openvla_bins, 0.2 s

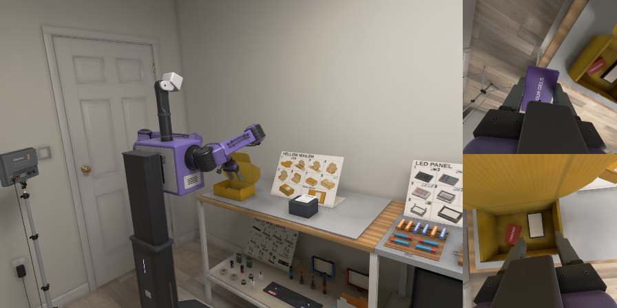R 31 152 1822, 39 77 51, 78 3 -63, 61. L -225 106 1961, 7 98 20, 91 2 -41, 57. Base. Camera 655, -6 -98 -20

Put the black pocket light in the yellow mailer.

141 103 119 95 98 129 166 155 130 114 132 141 127 120 128 128 128
